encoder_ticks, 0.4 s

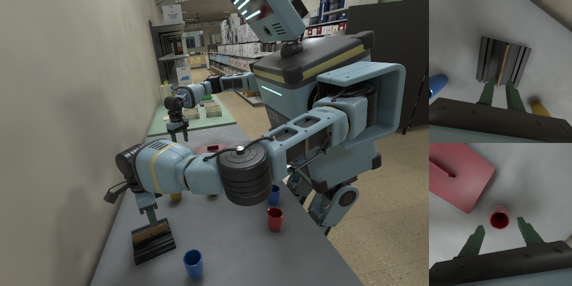R joints 100 54 -90 97 -95 84 -92, 499 -315 103, 0 1 -100, 71 70 0, 68. L joints 98 26 -86 68 -98 86 57, 595 189 87, 0 0 -100, 26 -97 0, 24. Torso joints 472. Base. Camera 434 695 546, -10 -90 -43, -98 16 -10
3191,2663,1020,3152,970,3005,1006,68,3159,2343,1068,2817,933,3026,2694,24,472,0,0,2048

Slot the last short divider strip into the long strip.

3190,2663,1020,3152,970,3004,1006,68,3155,2344,1067,2819,930,3022,2696,24,473,0,0,2048
